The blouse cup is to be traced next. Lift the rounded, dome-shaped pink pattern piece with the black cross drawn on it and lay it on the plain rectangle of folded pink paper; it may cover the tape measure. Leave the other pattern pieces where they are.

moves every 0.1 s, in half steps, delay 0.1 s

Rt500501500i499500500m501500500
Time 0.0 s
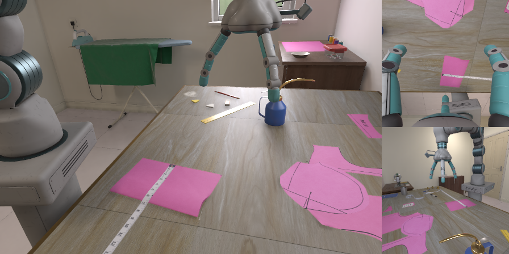C526 R529541395501600499430500428184t500394679i591553679m409553679e424449400

R508508499501494494500t500512500i490494500m510494500
R520522498500486486500
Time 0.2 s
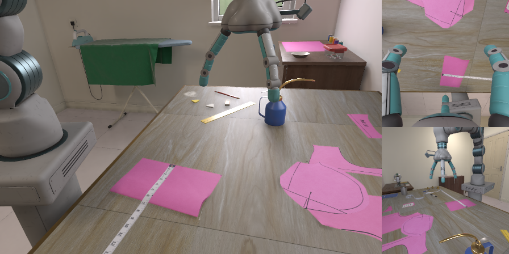C526 R530541395503600499431501427184t500398679i588551679m411551679e424449400

R528536499498480480500t500511499i491495499m509495499
R534542500497476475500t500507499i491495499m509495499
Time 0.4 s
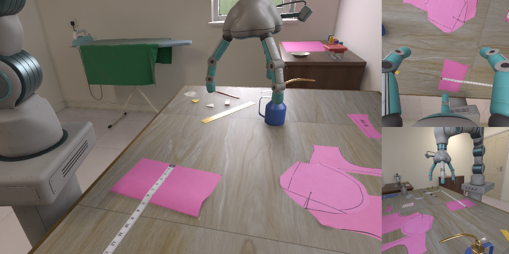C526 R533544395507600499435504424169t500406679i582547679m418547679e423449400

R538544498495472475500t500506500i490495500m510494500
R538546498494472477500t500505500i490494500m510494500
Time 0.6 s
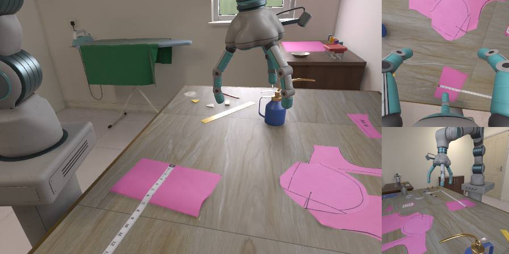C526 R537549395516599499444509418159t500410679i577544679m423544679e423449400

R538548498494470477500t500506500i489494500m511494500
R538548498492470479500t500507500i490494500m510494500
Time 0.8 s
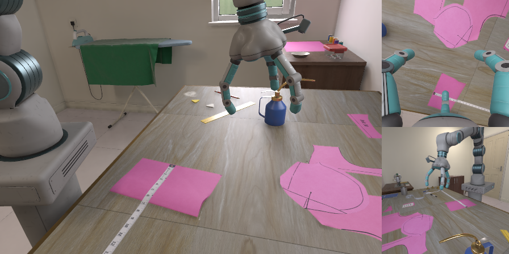C526 R543555394526597499457511411144t500414679i569540679m431540679e424450400

R538550498490470481500t500508500i490494500m510494500
R538552500490468483500t500508500i490494500m510494500
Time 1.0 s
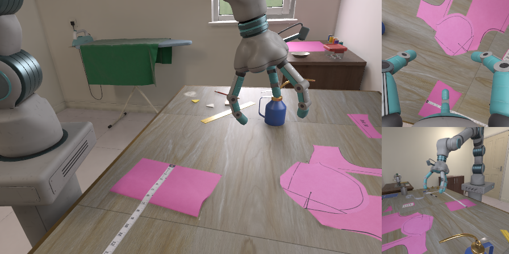C526 R546559394531595499465511407134t500418679i564537679m436537679e425450400

R538552498487468487500t500509500i490494500m510494500
R536552498487468489500t500509500i490494500m510494500
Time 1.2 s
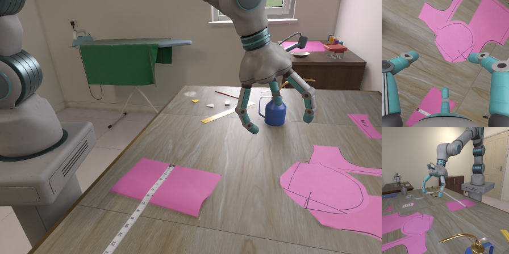C526 R552566394537593499480507402119t500424679i557533679m443533679e429453401

R536552498487466492500t500509500i496497500m504498500
R536550498486466496500t500509500i496497500m504498500
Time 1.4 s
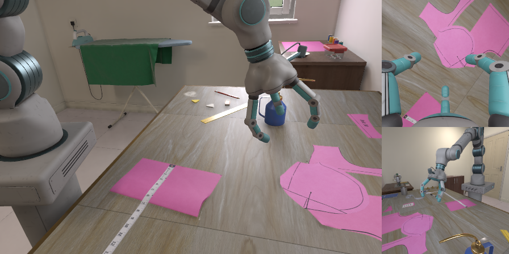C526 R554571394539592500489504401109t500429679i553531679m447530679e431454401

R532548500486466500500t500511500i498499500
R530546499486466502500t500501500i496498500m504498500
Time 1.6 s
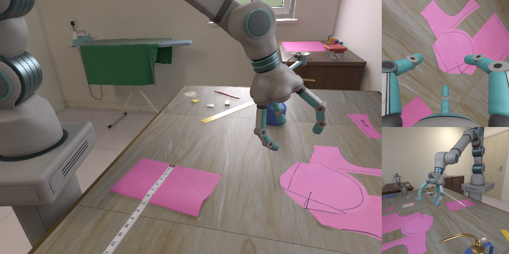C526 R559576394540592500503499400104t500434679i552530679m448530679e436457401

R528546499487468507500t500504500i492495499m508495499
R524544499489468511500i498499500m501499500
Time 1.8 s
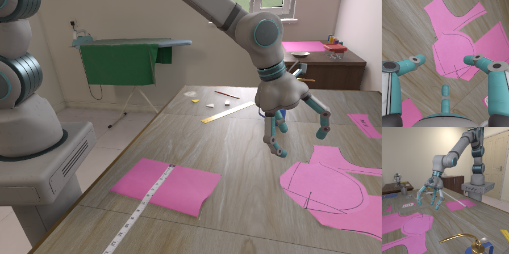C526 R562581394538592500516493401099t500437679i550529679m450529679e441461401

R522540498489468513500t500507499i496498499m504497499
R522536498490470515500t500504500i504503500m496502500
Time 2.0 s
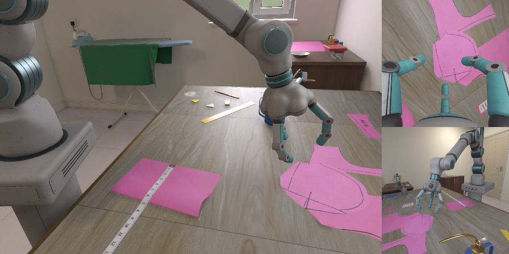C526 R564586394534594500528490405093t500439679i547527679m453527679e447465402

R520536498492472519500
R516534500494472521500
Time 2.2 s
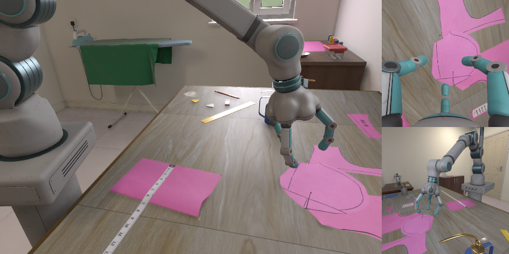C526 R567591394525597500542489410093t500443679i548528678m452528678e455472402

R516532500496472522500
R514530500496472522500
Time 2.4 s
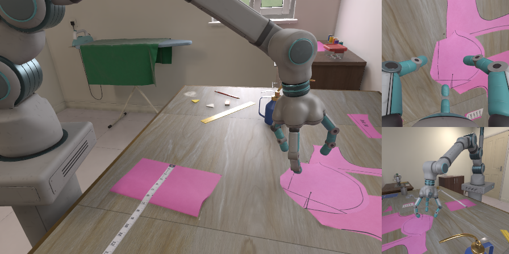C526 R568595394517599500552491415095t500443679i550529678m450528678e460478402

R512528499497474524500
R512526499497476524500
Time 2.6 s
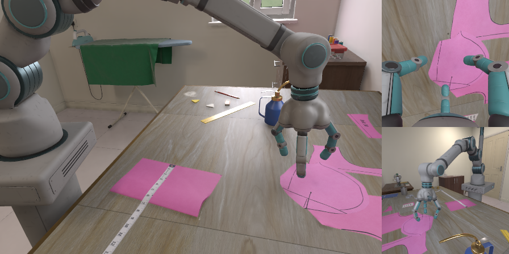C526 R569598394508600500561495421095t500443679i550529678m450529678e466485402

R508518499500482518500
R502508500
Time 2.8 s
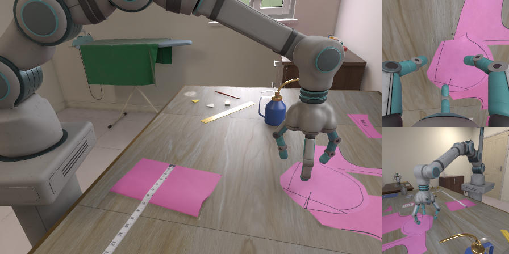C526 R570600394501600500567500426095t500443679i550529678m450529678e470491403

hold
hold
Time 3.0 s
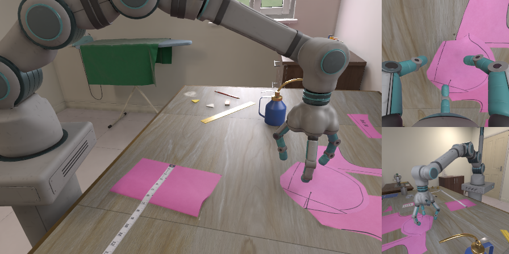C526 R570600393500600500568500427095t500443679i550529678m450529678e470492402

hold
R500502500
R500508500500498500500
